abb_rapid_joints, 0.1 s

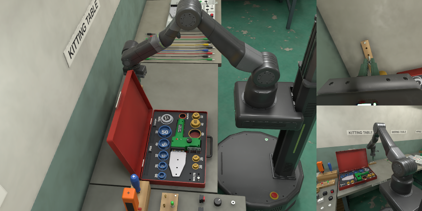R joints 0 56 65 0 59 -80, 676 -70 83, 0 -1 -100, -98 18 0, 9. Torso joints 435. Base. Camera 313 1118 1191, 15 -68 -72, -99 -12 -9
MoveAbsJ [0.3,56.3,64.6,-0.4,58.9,-79.9], vmax, fine, tool0;
g_MoveTo 8.8;
Set_torso [435.2];
Set_base [0.0,0.0,0.0];

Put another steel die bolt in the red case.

MoveAbsJ [-0.4,51.1,70.4,-0.4,58.5,-79.2], vmax, fine, tool0;
g_MoveTo 0.4;
Set_base [-0.1,0.1,0.0];
